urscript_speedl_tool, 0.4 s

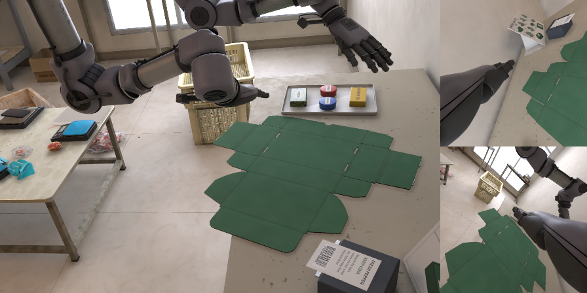R -21 506 856, 11 99 11, 26 -13 96, 28, tips 56 104 75, 30 141 101, 5 153 102, -20 145 98, -44 120 89. L 297 506 1084, 14 99 -7, -49 14 86, 29, tips 56 -104 74, 30 -143 97, 5 -153 102, -20 -144 98, -44 -120 88. Base. Camera 1512, -7 54 84, 99 13 0

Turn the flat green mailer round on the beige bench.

speedl(in_tool([0.004, -0.008, 0.065, 0.00, 0.00, 0.00]), a=5) # right
rq_move(181) # right
set_thumb([0.000, 0.000, 0.000]) # right
set_index([0.000, 0.000, 0.000]) # right
set_middle([0.000, 0.000, 0.000]) # right
set_ring([0.000, 0.000, 0.000]) # right
set_little([0.000, 0.000, 0.000]) # right
speedl(in_tool([0.005, 0.008, 0.065, 0.00, 0.00, 0.00]), a=5) # left
rq_move(178) # left
set_thumb([0.000, 0.000, 0.000]) # left
set_index([0.000, 0.000, 0.000]) # left
set_middle([0.000, 0.000, 0.000]) # left
set_ring([0.000, 0.000, 0.000]) # left
set_little([0.000, 0.000, 0.000]) # left
set_base([0.001, -0.001, 0.000])
